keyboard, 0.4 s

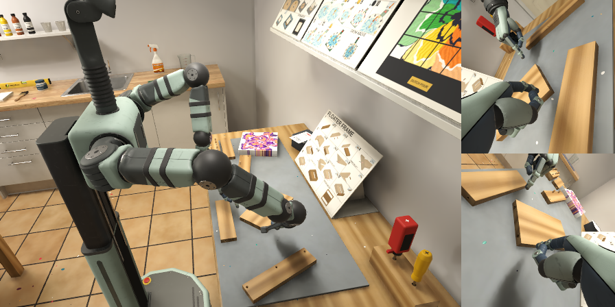R 116 748 686, 0 100 -1, -11 1 99, 0, tips 28 65 79, 24 89 104, 5 34 54, -8 32 50. L -63 748 862, 0 100 1, -87 0 49, 0, tips 27 -66 79, 25 -93 102, 5 -34 53, -9 -32 49. Base. Camera 816, -3 53 85, 100 7 0

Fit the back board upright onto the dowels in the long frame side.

R> d10 f1 s1 q4 L> a1 s1
